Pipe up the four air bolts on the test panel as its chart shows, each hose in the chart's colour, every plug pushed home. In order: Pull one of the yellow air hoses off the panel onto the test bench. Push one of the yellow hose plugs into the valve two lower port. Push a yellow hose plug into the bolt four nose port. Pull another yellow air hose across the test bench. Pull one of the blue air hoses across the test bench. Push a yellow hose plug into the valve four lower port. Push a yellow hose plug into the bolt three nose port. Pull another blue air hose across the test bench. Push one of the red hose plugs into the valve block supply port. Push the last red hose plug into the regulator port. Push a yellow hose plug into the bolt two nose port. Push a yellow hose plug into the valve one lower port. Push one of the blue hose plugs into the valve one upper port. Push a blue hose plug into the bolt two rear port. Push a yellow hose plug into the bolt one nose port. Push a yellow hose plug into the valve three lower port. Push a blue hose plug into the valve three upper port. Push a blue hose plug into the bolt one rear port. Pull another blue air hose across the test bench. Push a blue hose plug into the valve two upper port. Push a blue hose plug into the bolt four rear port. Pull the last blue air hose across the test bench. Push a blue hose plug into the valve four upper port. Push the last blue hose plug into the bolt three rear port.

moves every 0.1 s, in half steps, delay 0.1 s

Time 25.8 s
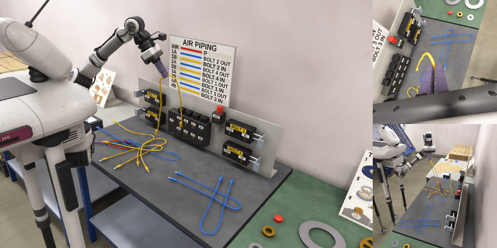C527 R480582525555583490481500402005e382595540

hold
hold
hold
hold
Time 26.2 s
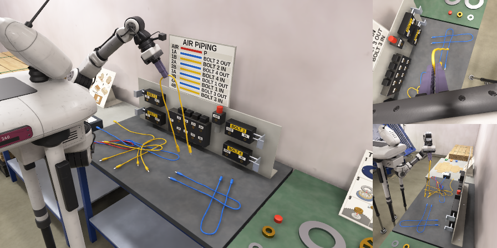C527 R480582525555583490481500402005e382595540

hold
hold
hold
hold
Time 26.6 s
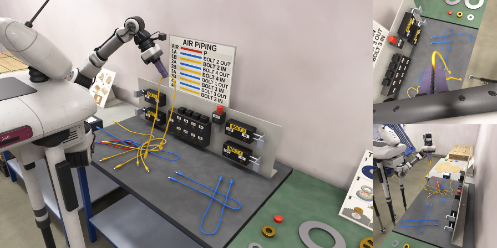C527 R480582525555583490481500402005e382595540

R514510502500486503500e507498501
R530524505502468504500e523500504
R553544506501444508500e549500508
R573560508499424510500e571492504
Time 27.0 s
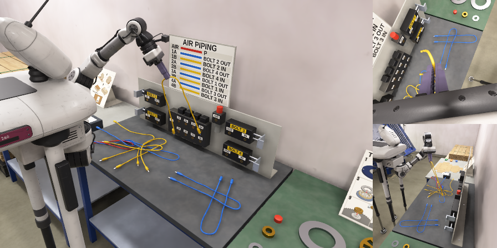C527 R483584525554584496493500400005e384595540

R587568510498412511500e593482496
R589572511498404511500e611480488
R589572511496402510500e628490484
R587574510492404509500e630490473
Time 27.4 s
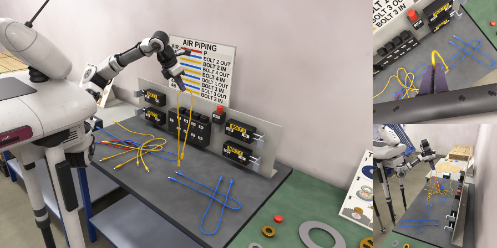C527 R500599527540589525553500415005e403592540

R588574508491404508500
R584572507490404505500
R562572501490412502500
R534572495492424501500e568520477
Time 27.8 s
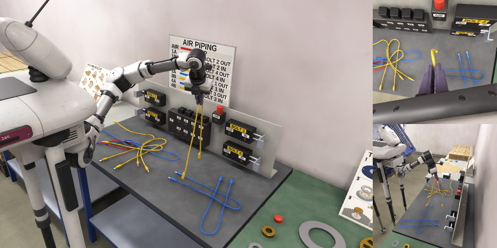C527 R519614529510592537596500472005e431591532

R483570483493444499500e512518505
R441566470493462499500e465516531
R414564465491472498500e440516541
R405566462490476499500e432518541
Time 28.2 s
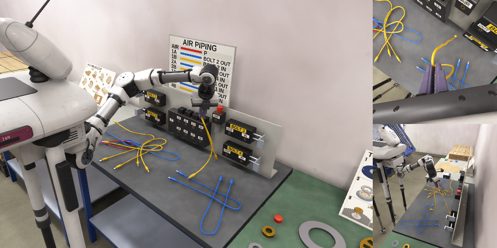C527 R517630526495594533599500515005e436595533

R405574462492480501500e432522539
R412576463493486499500
R418584466493492499500
R421590468490496499500
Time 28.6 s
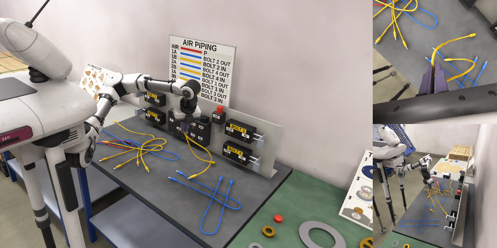C527 R498646518492596527595499530005e421600541

R424594468e445540529
R428594469493500499500e449538525
R434592472e453538523
R442590476496500499500e462542520
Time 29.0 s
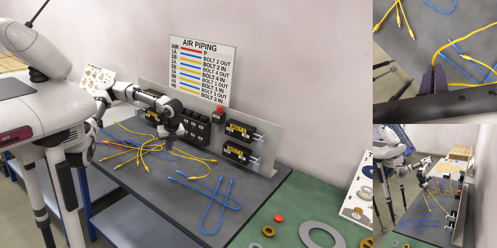C527 R482666511493597522595500531005e410608548

R452588479e476542516
R459588483497500500500e484538512
R462588483
R462586486
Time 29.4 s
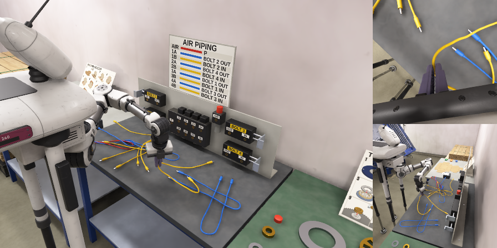C527 R471685507493598520595500531005e404617551

R464582487
R468576488
R475556489
R484536491500500500518e502512501
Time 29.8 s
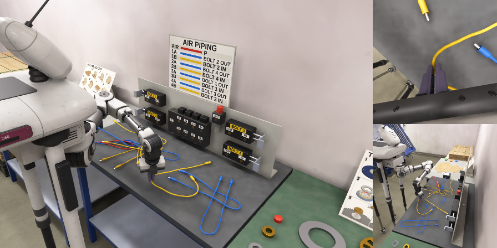C527 R463704504493598520595500531005e403627553

R493518496
hold
hold
hold
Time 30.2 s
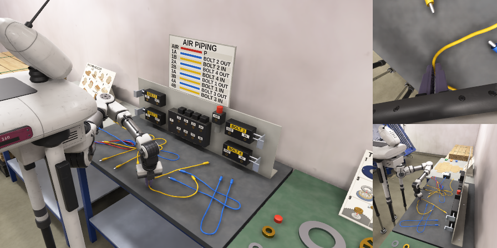C527 R461709503493598520595500531007e403628553

hold
R500498500
R501490498
R501480496
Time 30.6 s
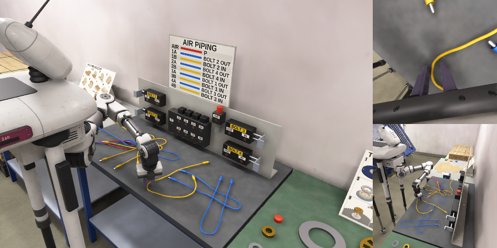C527 R461708503493598520595500531023e403628553

R502464491
R504450490
R504444490
R504446490
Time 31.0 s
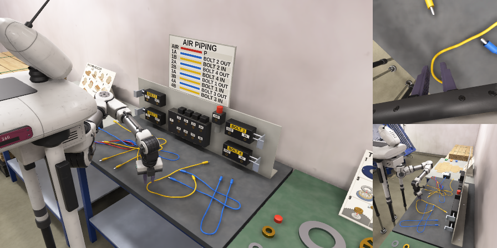C527 R461701501493598520595500531023e403625553

R504460493
R504474495
R501488498e504488495
hold
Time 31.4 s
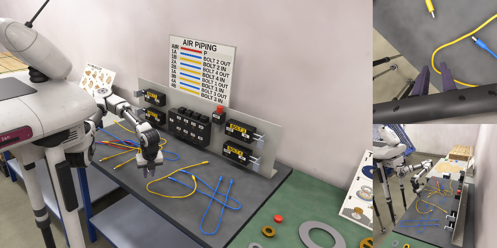C527 R462692500493598520595500531023e403621552

hold
R500500500
R502498501500502500500
R514494512502510501500
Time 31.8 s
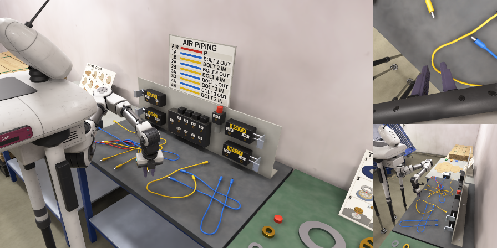C527 R462691499493598520595500531023e403620551

R531488525504520501500
R557480544507536501500
R581476563510552501500e517486496
R594480574514562499500e517488496
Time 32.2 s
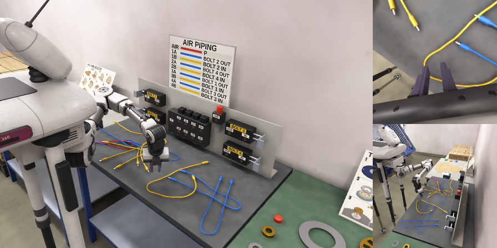C527 R471688507497597525599500511023e405619551

R600488580515566498500e515498498
R602496581514566496500e510508501
R605500581514568493500e506512502
R603502579514568491500e502518504
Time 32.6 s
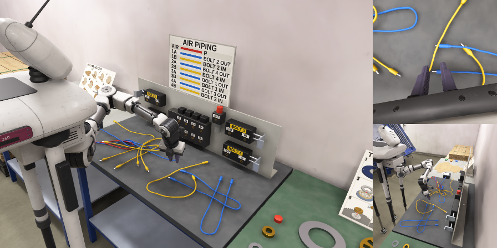C527 R496686526515593533590500457023e409619551

R603502579512568489500e500524506
R603504579511568488500e500530506
R600510577511564488500e505538507
R588522563508552488500e510544506
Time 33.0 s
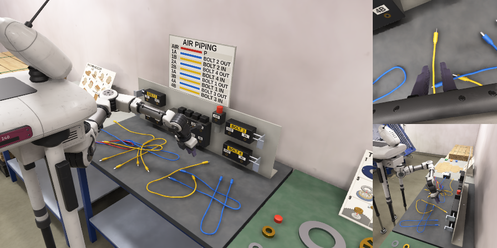C527 R518687543537589527559500419023e410625552

R571534549505538491500e514544505
R547534531502522494500e517536502
R527526515501510496500e510522501
R512516505
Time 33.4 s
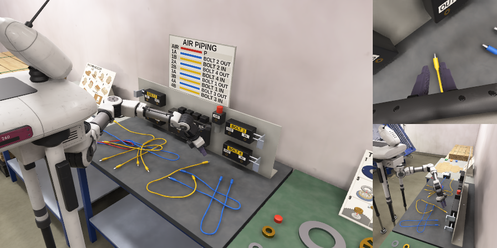C527 R528692550544587522543500410023e413631552

hold
hold
hold
hold
R498512499500500500503
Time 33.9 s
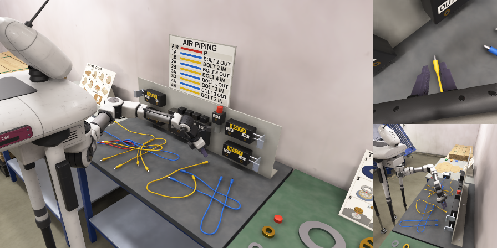C527 R529694551545586521543500410023e414633553

R498524499
R499542502
R500554503
R504552501500500500503e508524499
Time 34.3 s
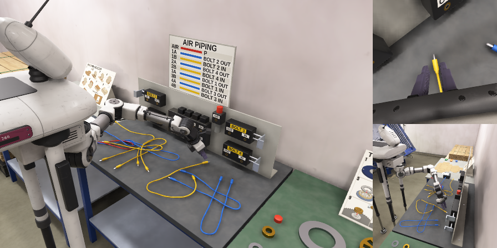C527 R529700551545587521543500410023e414638553

R509538502500500500503
R507524504
R507516504
hold
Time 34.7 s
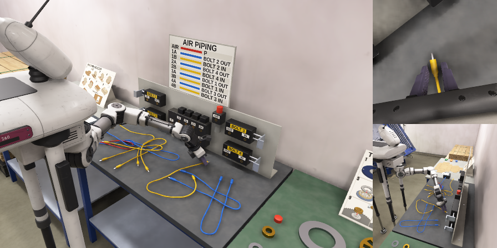C527 R530708551545587521543500410026e416640552

R502506501500500500474
hold
hold
hold
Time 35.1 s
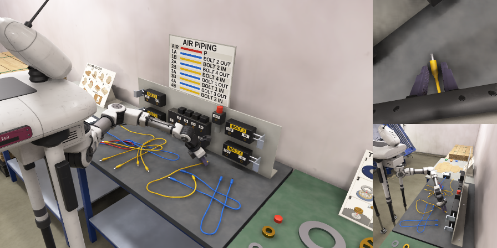C527 R530708551545587521543500410026e416641552

hold
hold
hold
hold
R498494496
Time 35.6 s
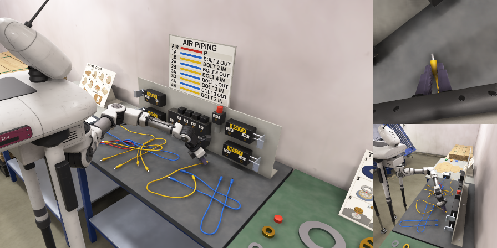C527 R530708552545587521543500410012e416641552

R490480494
R477456490
R464438490500498500500e465456504
R448428492499494502500
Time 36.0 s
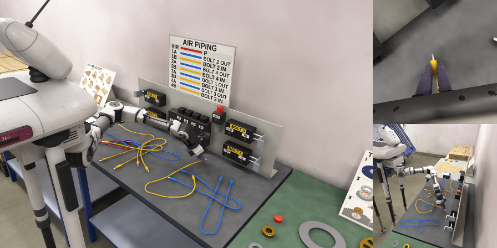C527 R527702550545586521543500410012e413639553

R435426502499490502500
R421440521500484500500e426460499
R412456540500478500500e419464496
R406474559500474500500e416480493
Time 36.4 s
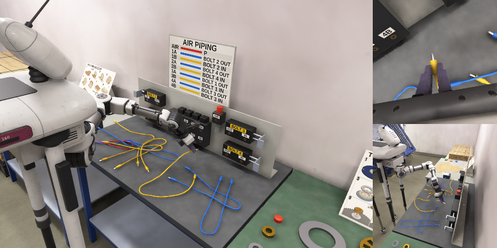C527 R512688552543586526551500414012e400629553

R408492571499472502500e420492491
R419502583499472502500e434498490
R435510589500474500500e450500491
R461516596502478501500
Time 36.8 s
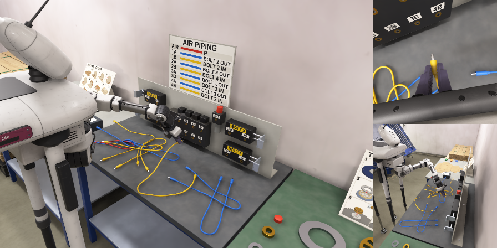C527 R493686568537587533568500426012e383626551

R485520596502484501500
R507520580500490500500
R517518560500494500500
R518510537
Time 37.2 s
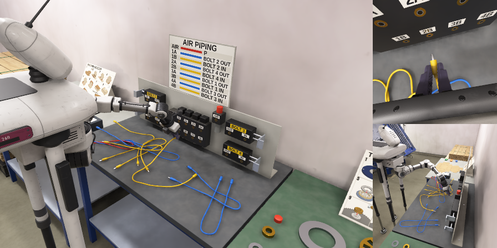C527 R491690587533587537575500434012e382629552

R514506520e519498503
Re507496501
hold
R501502498
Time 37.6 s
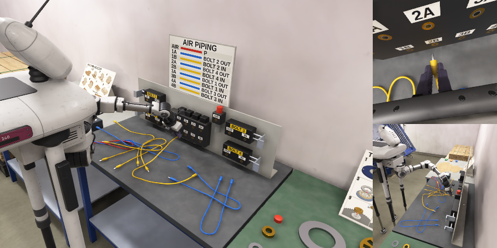C527 R493691591533587537576500435012e386630553

hold
R500500500500498500500
hold
hold
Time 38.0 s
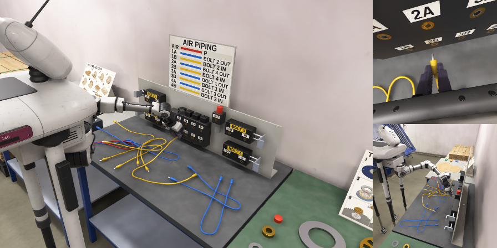C527 R494691591532587538576500435012e386631553

hold
R508502499
R517502502
R520504507
R521502513
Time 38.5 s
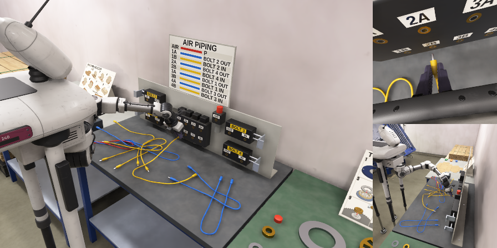C527 R496692591532587538576500435012e388631553

R519502514
R515500516
R511500512
R509498511
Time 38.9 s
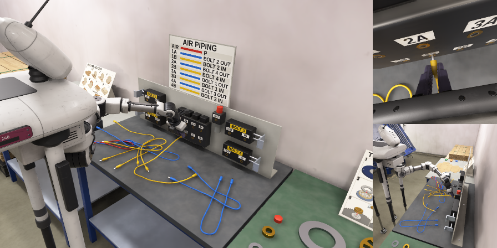C527 R499692594532587537576500435012e392632553

hold
hold
hold
R508500509
R512500513
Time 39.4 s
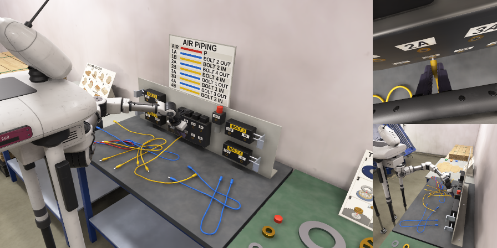C527 R500692595532587537576500435012e393633553

R514500517e513498501
R517500520
hold
hold
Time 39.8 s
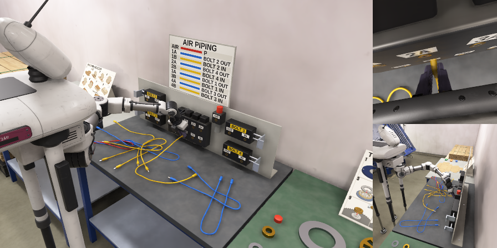C527 R501692596531588536576500435012e395632554

R508498509
R503498505
R502498501
R498498499
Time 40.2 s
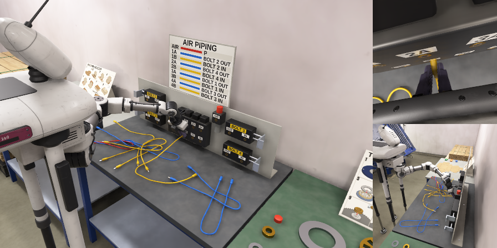C527 R501692596531588537576500435012e395632554

R497498497
hold
hold
R497498497500500500511
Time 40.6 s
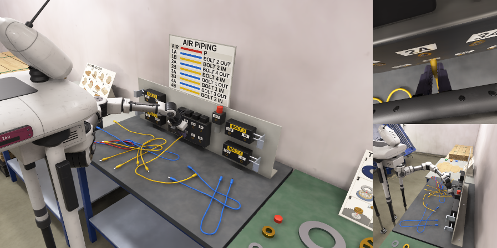C527 R501692596532587538576500435012e394633554

hold
hold
hold
hold
hold
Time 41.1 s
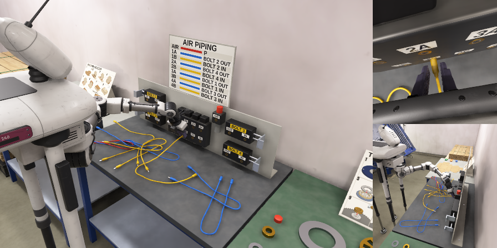C527 R500692595533587538576500435023e393632553

R498496499
R497486495
R491474486
R483460477e478468494
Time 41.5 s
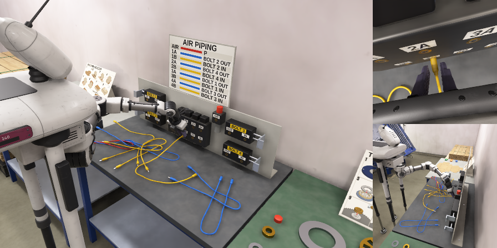C527 R499689594532587538576500435023e392631553

R477454459
R476458436
R479470415500502500500
R487480399e481472491
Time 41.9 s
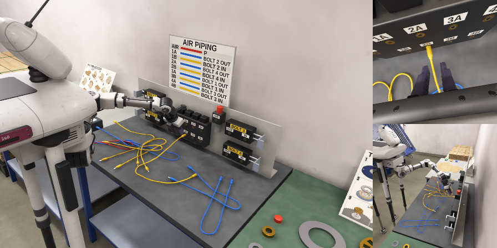C527 R495681584533587538576500435023e387625552

R509494396e508476497
R533508401e543488503
R550520403499502502500e563498507
R551526402e573500505
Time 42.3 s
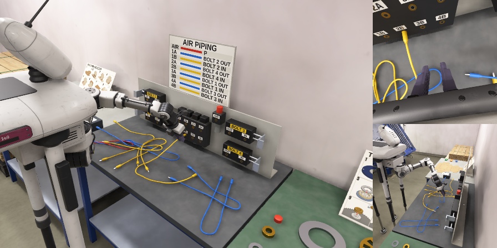C527 R498681562533586538575500434023e388621551

R544524395500502500500
R534518389
R526514385e569500497
R522512387500502500500e574496491
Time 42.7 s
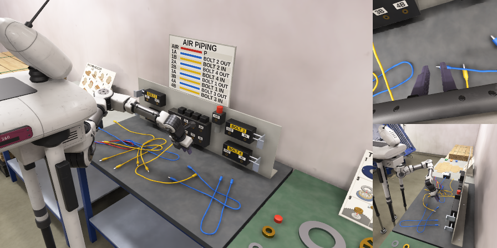C527 R507685538533587538575500434023e403622552

R522516405e569502491
R524528433e560510492
R520534465
R516530490
